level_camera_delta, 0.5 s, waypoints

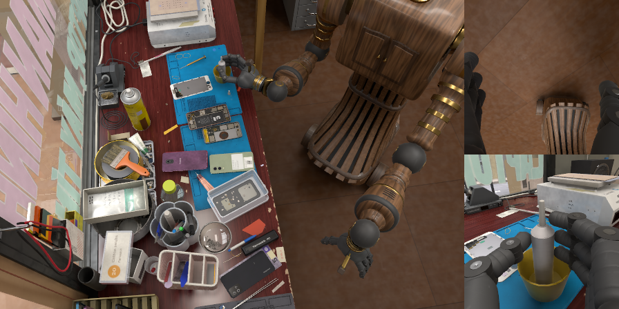R -58 1230 1015, -84 2 55, 54 -4 84, 24, tips 0 -20 145, 23 17 146, 0 21 147, -23 21 147. L 330 1311 319, 0 100 0, -80 0 60, 126, tips 0 76 145, 23 -74 147, 0 -74 147, -23 -74 147. Camera 1317, -2 89 46, 100 2 0

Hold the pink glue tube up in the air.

R498500500500500500508t500495500i500507501m500503500r500503499 L496500498
